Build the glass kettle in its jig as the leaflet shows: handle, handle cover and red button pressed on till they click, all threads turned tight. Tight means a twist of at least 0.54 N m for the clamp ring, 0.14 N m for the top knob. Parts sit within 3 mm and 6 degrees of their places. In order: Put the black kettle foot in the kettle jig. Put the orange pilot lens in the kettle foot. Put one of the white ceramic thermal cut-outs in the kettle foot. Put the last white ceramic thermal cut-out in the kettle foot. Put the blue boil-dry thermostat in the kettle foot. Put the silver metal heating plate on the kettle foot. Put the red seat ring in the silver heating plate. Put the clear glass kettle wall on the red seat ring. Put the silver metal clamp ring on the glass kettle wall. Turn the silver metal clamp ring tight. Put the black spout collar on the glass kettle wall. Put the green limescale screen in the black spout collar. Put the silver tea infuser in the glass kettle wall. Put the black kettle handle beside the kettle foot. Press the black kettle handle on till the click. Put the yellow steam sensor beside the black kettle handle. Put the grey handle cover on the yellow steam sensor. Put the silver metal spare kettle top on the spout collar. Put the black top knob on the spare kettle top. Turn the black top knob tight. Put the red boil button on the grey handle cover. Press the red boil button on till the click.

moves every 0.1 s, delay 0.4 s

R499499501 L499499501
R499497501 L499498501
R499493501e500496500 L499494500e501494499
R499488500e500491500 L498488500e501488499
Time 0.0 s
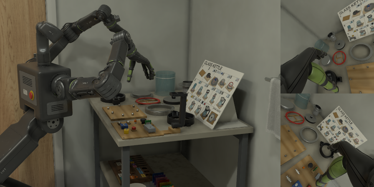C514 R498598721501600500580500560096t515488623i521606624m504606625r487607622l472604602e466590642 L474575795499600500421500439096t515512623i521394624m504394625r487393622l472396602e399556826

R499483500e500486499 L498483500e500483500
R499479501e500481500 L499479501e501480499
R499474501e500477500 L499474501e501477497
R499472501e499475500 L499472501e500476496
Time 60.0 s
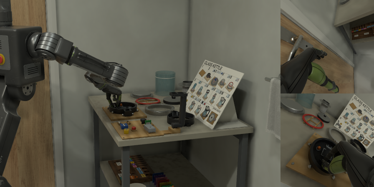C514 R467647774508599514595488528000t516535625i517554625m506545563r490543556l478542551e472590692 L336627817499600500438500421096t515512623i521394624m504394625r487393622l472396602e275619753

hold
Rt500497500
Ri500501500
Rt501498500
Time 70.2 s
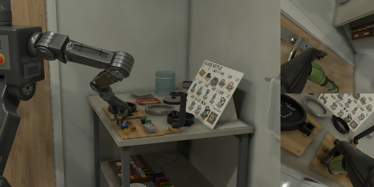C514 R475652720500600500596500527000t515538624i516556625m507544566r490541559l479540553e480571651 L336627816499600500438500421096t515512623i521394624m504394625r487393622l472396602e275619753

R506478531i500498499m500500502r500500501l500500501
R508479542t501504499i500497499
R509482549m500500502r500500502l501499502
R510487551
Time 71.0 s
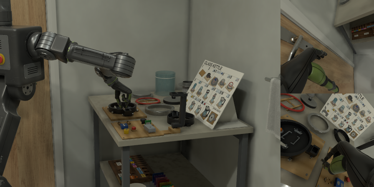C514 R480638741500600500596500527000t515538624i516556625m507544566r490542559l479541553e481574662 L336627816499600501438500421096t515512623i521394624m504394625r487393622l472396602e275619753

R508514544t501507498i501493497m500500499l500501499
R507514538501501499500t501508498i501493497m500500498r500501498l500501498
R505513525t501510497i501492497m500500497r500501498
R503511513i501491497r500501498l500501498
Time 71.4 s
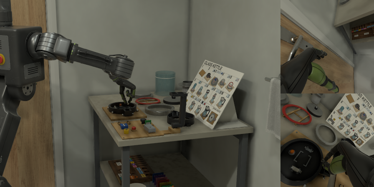C514 R484639764499600500597501526000t515538624i516556625m507544566r490542559l479540554e480579681 L336627817499600501438500421096t515512623i521394624m504394625r487393622l472396602e275619753

R501506504t501508497i501493498
Rt501504499i501496499
Rt500503499i500497499m500500501r500500501l500499501
Rm500500502r500499502
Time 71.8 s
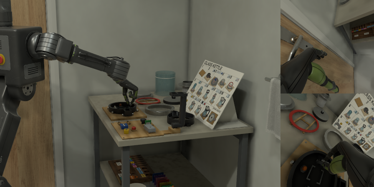C514 R487644778499600500597501525000t515538624i516555625m507545564r490543557l478541552e474584696 L336627817499600501438500421096t515512623i521394624m504394625r487393622l472396602e275619753

Rl501499502
Rt501504499m499500502
hold
R500500499t500503499i500497499
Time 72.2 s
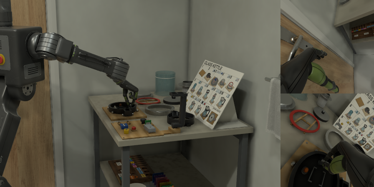C514 R487646779500600500597500525000t515538624i516556625m507544564r490543557l478541552e473585697 L336627816499600500438500421096t515512623i521394624m504394625r487393622l472396602e275619753

Rt500501501i500499501m500499508r500498507l500498507
Rm500499508
R499498499i500498501r500499506l500499505
Rt500501500i500499500
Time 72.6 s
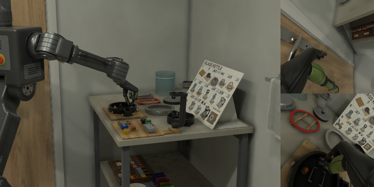C514 R487646779500600501597500525000t515541623i516554624m506544566r490542559l479541553e473585697 L336627816499600500438500421096t515512623i521394624m504394625r487393622l472396602e275619753

Rt500506498i501493498m500500499r500500499l500500499
Rt500507497i501493497
Rt500502499i500499499m500500499r500500499
Rt500493500i499507500m500500501r500500501
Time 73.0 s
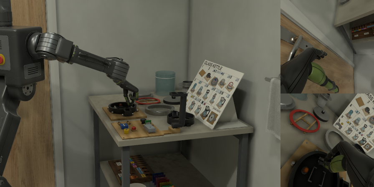C514 R487646779500600501597500525000t515540624i516554626m506543574r490540565l479539560e473585697 L336627817499600500438500421096t515512623i521394624m504394625r487393622l472396602e275619753

Rt500489500i498511500l501500501
Ri499510500
hold
hold
hold
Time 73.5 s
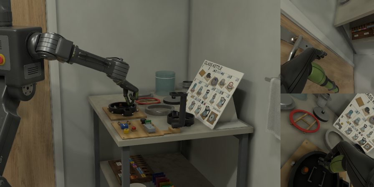C514 R487646779500600501597500525000t515540624i516554625m506543573r490540565l478539559e473585697 L336627816499600500438500421096t515512623i521394624m504394625r487393622l472396602e275619753

R498499500499499500500
R495499502496496500500
R493499503493495501500
R493500503493495501500
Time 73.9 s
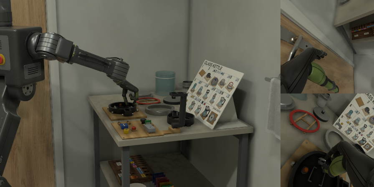C514 R487646779500600501597500525007t515530624i516562625m506543574r490540566l479539560e473585697 L336627816499600500438500421096t515512623i521394624m504394625r487393622l472396602e275619753

R494501502495496500500
hold
hold
R500499499t500501500i500499500
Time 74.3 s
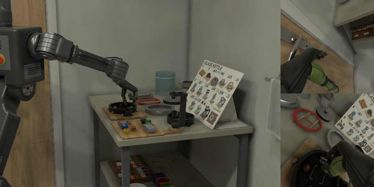C514 R486646779499600495596502529008t515530624i516563625m506543574r490540566l479539560e473585699 L336627816499600500438500421096t515512623i521394624m504394625r487393622l472396602e275619753

Rt500504500i500496500
hold
Ri500496500
Rt500503500i500496500
Ri500496500
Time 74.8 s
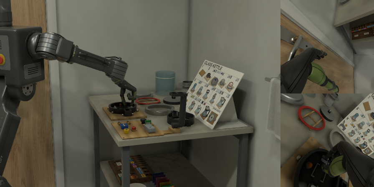C514 R484646780499600490594504533008t515530624i516563625m506543574r490540566l479539560e472584701 L336627816499600500438500421096t515512623i521394624m504394625r487393622l472396602e275619753

Rt500503500i500496500
Rt500503500i500496500
Ri500496500
Rt500503501i501496500
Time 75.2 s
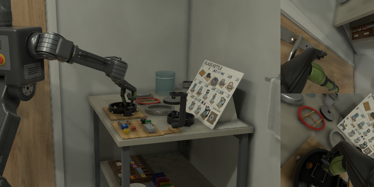C514 R484646780499600490595504532002t515534624i516558625m506543574r490540566l479539560e472585701 L336627816499600500438500421096t515512623i521394624m504394625r487393622l472396602e275619753

Rt500503501
Rt500504501
Rt500503499i500497499
Rt501507497i501492497m500500499r500500499l500500499
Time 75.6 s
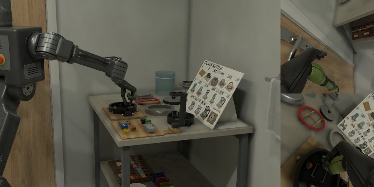C514 R484647780499600490595504532000t515538624i516554626m506543574r490540566l479539560e472585701 L336627817499600500438500421096t515512623i521394624m504394625r487393622l472396602e275619753

Rt501510496i502489496m500500497r500500497l500500497
Rt501505498i501495498r500500498l500500498
R500494499500498500500t500501499i500499499
R500487499500495500500t500491500i498510501m500500501r500500501l500500501
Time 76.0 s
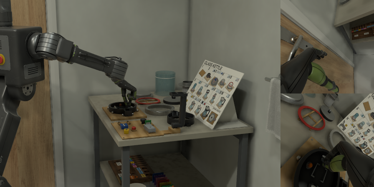C514 R484647780499600490595504532000t515540625i517552626m506543574r490540566l479539560e472585701 L336627816499600500438500421096t515512623i521394624m504394625r487393622l472396602e275619753

R500486499500490499500t500483500i498519501m500500503r500500502l500500502
R500490500500485498500t500482500i498520500
R500494500500482498500t500488500r500500502
R501495499500481498500
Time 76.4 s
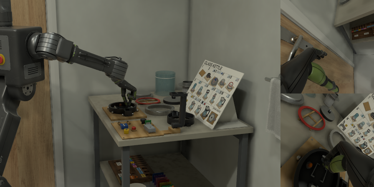C514 R484646780499600490594504534000t515540624i517551625m506543571r490540564l479539557e472584701 L336627817499600500438500421096t515512623i521394624m504394625r487393622l472396602e275619753

R500496499500481498500i500502500
R500497499500481498500
R500497499500481498500e506492489
R500496500500481498500
